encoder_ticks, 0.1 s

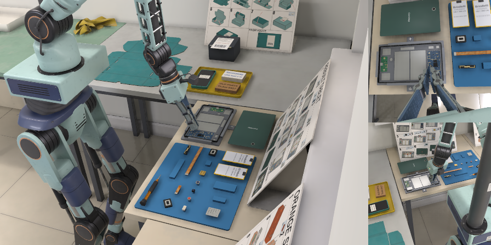R joints 1 48 20 135 36 -26 -38, 423 119 823, 34 6 -94, 22 -98 2, 5. Torso joints 433. Base. Camera 889 -959 1642, -35 75 -57, 93 37 -8
2055,2597,2277,3578,2454,1748,1618,5,433,0,0,2048

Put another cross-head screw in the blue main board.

2131,2636,2325,3628,2309,1624,1655,8,433,0,0,2048
